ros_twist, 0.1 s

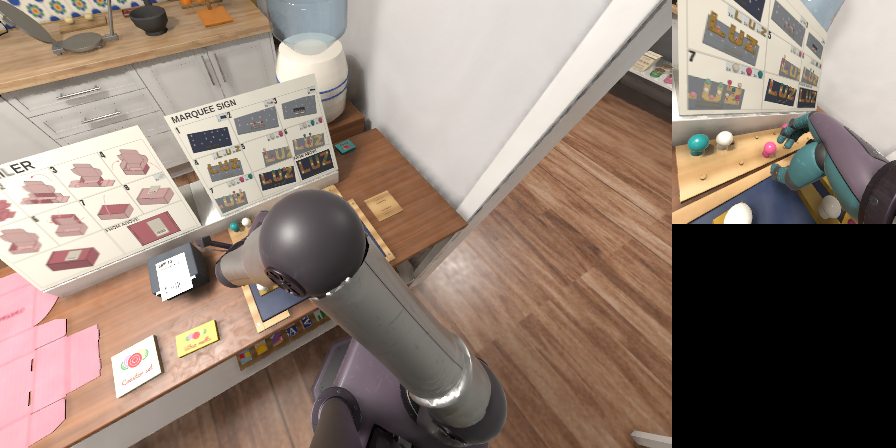R 244 532 76, 32 25 -92, 94 8 34, 32, tips 15 23 124, 24 70 125, 6 70 126, -10 41 63, -22 40 57. Base. Camera 1 186 718, 46 22 -86, 44 -90 0

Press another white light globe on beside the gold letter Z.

twist: {linear: {x: -0.042, y: 0.153, z: 0.002}, angular: {x: 0.43, y: -0.04, z: -0.02}}
gripper: {position: 0.032}
thumb: {thumb_x: 0.000, thumb_y: 0.000, thumb_z: 0.000}
index: {index_x: 0.000, index_y: 0.000, index_z: 0.000}
middle: {middle_x: 0.000, middle_y: 0.000, middle_z: 0.000}
ring: {ring_x: 0.000, ring_y: 0.000, ring_z: 0.000}
little: {little_x: 0.000, little_y: 0.000, little_z: 0.000}
cmd_vel: {linear: {x: 0.000, y: 0.000}, angular: {z: 0.00}}
